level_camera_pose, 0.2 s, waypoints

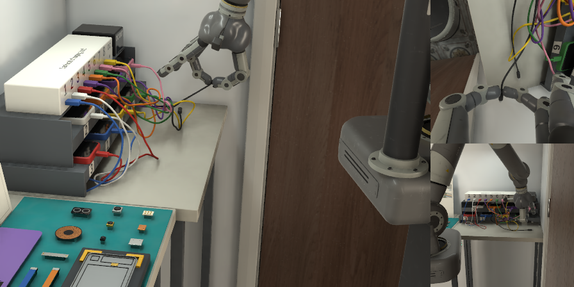R 10 478 1476, -21 96 17, -94 -25 25, 2, tips 0 -15 158, 30 108 170, 0 11 161, -30 97 176. Base. Camera 1415, 2 39 92, 100 -4 0
R503620619479596517406475525002t500500500i500500500m500500500r500500500 B500500500

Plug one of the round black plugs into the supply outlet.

R502615620473596513405472511000t500515491i500501500m500476484
